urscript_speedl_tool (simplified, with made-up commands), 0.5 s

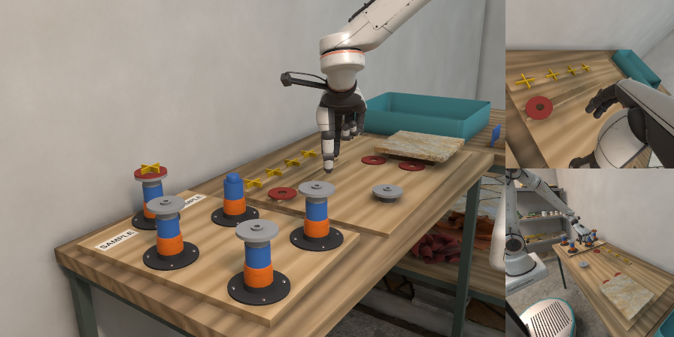R 169 389 1150, -2 100 0, 19 1 98, 95, tips 21 8 177, 34 125 178, 9 125 178, -14 57 94, -30 55 85. Base. Camera 1355, -1 34 94, 100 4 0

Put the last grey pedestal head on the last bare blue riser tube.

speedl(in_tool([-0.189, 0.081, 0.033, 0.00, 0.00, 0.68]), a=5)
rq_move(77)
set_thumb([0.000, 0.000, 0.000])
set_index([0.000, 0.000, 0.000])
set_middle([0.000, 0.000, 0.000])
set_ring([0.000, 0.000, 0.000])
set_little([0.000, 0.000, 0.000])
set_base([0.000, 0.000, 0.000])
